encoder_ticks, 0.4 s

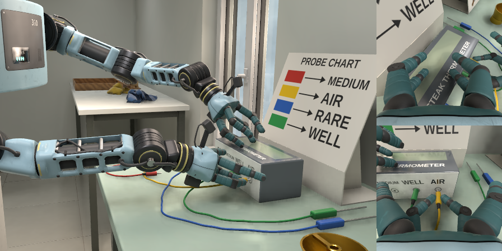R joints 22 20 -22 79 45 -23 69, 678 -161 61, 87 39 -31, 41 -91 0, 112, tips 19 -92 115, 19 92 115, -19 10 129, -19 -14 130. L joints 65 9 -70 59 -136 41 -69, 700 -42 117, 67 -41 -62, -53 -85 0, 46, tips 19 31 131, 19 -31 131, -19 -30 131, -19 29 131. Torso joints 742. Base. Camera 625 -939 326, -9 98 -20, 100 9 1
2294,2274,1800,2948,2565,1791,2836,112,19,-92,115,19,92,115,-19,10,129,-19,-14,130,2792,2146,1256,2717,503,2510,1267,46,19,31,131,19,-31,131,-19,-30,131,-19,29,131,742,0,0,2048

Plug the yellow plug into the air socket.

2311,2267,1793,2926,2570,1794,2830,112,19,-92,115,19,91,115,-19,1,126,-19,-1,125,2788,2138,1253,2692,512,2499,1253,46,19,31,131,19,-31,131,-19,-48,132,-19,38,132,741,0,0,2048
